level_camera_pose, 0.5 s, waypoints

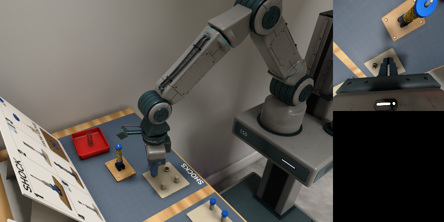R -14 635 610, 0 100 0, -17 0 99, 5. Base. Camera 1517, 2 57 82, 100 -4 0
R497659402500600500483500599005 B500500500

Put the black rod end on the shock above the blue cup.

R496650403500600499483501599000
